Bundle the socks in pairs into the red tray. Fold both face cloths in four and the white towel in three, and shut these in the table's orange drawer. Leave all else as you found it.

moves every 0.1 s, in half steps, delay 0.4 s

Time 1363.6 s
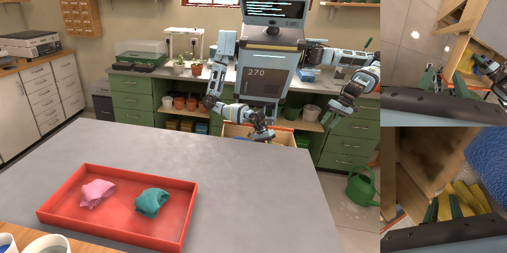C530 R617695512539582457445558560026e537650586 L683649517463593495407463505046e759578569

R496504501
hold
R498504500
R502504498
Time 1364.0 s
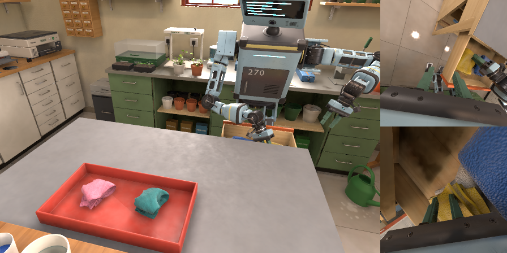C530 R615695513539582457445558560026e536650587 L683649517463593495407463505046e759578569

R505504495
R509502492
R511502492
R512502489
R512502489
R512502489
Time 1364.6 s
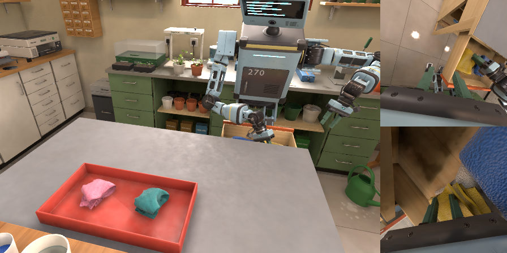C530 R616695513538582457445557561027e537650587 L683649517463593495407463505046e759578569

R514502489
R514502489
R514502489
R514502489
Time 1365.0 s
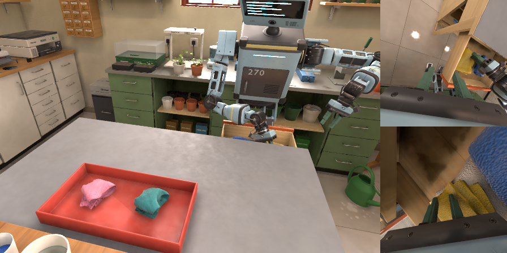C530 R618695511538582458445557561027e539650585 L683649517463593495407463505046e759578569

R514502489
R509500492
R505500495
R504496497
